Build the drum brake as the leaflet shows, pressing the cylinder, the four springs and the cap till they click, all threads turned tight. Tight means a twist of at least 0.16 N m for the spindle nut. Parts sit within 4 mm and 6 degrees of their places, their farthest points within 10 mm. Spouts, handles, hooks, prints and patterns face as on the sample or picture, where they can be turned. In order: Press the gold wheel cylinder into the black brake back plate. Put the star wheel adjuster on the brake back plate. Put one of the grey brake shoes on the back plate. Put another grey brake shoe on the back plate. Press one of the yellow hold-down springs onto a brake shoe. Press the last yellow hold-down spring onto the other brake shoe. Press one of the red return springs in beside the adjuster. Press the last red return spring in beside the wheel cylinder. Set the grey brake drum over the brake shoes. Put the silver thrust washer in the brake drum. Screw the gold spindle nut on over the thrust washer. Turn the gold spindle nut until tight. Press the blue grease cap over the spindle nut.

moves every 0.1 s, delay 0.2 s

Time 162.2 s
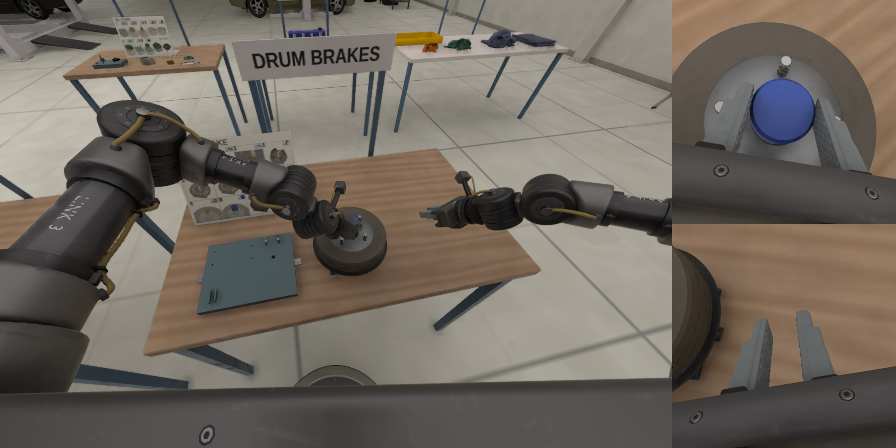C551 R569632364464572560585500553022e644560288 L514632354543571555578500438050e428552328 E499551

L500511500
L499516500
L499519500e502511499
L499520500499500501500
hold
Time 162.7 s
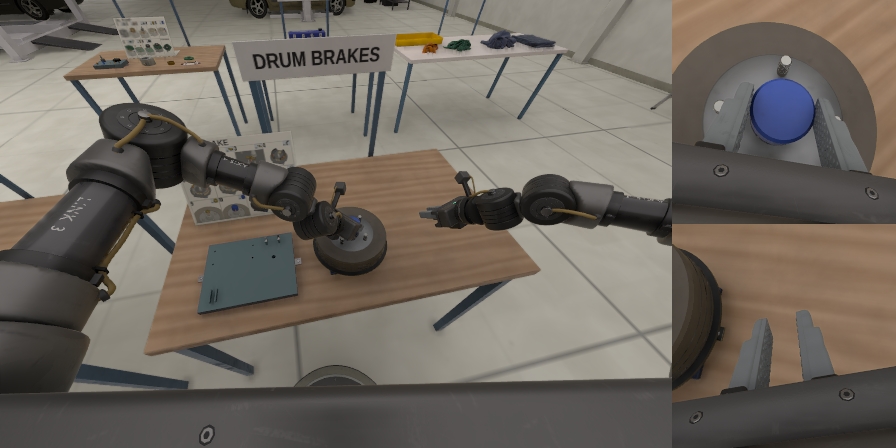C551 R570631364464571560585499553022e644560289 L514632355544571556578500438050e428553328 E499551

L499515500
L499510500
L499504500
L499499500
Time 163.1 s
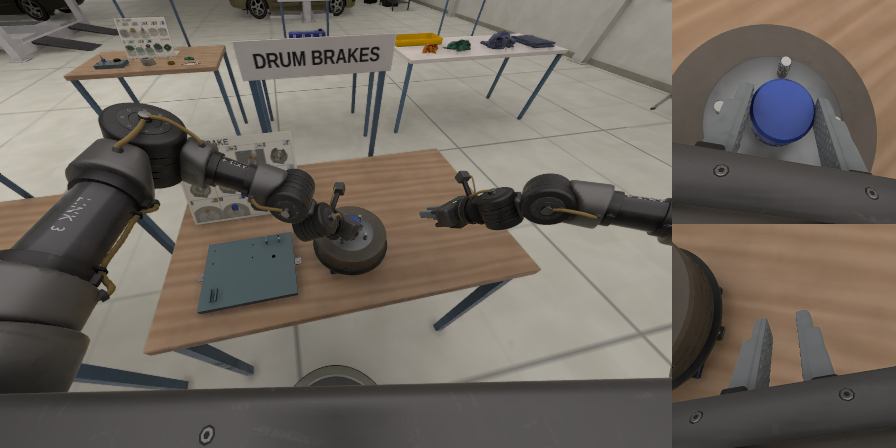C551 R569631364464572560585499553022e644560289 L514632355544569557579500438050e427552328 E499551

L499498500
hold
hold
L499498500500500501517
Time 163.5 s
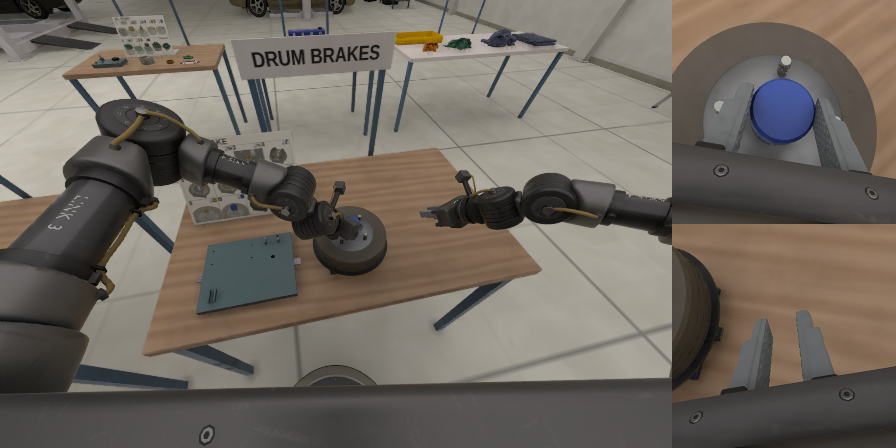C551 R569631364464572559585500553022e644560288 L514632354544571555578500438050e428551327 E499551

hold
hold
hold
hold
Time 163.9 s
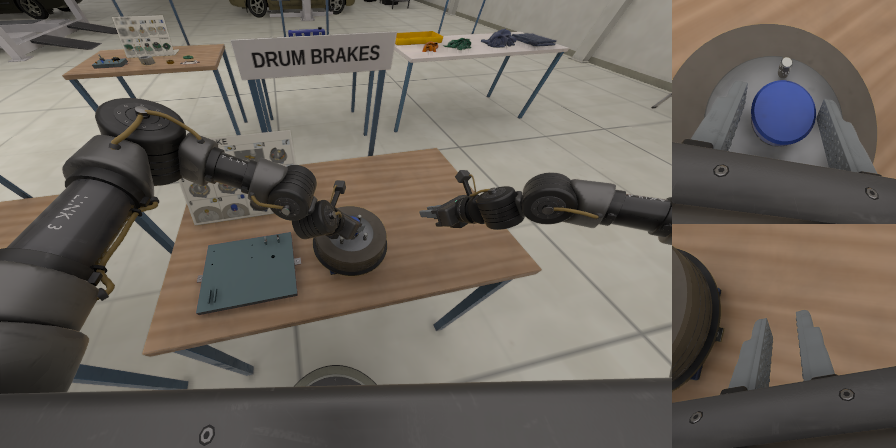C551 R569631364464572559585500553022e644560288 L514631354543571556578501438067e428550327 E499551

hold
L500494500
L499486499
L496479498
L490475498
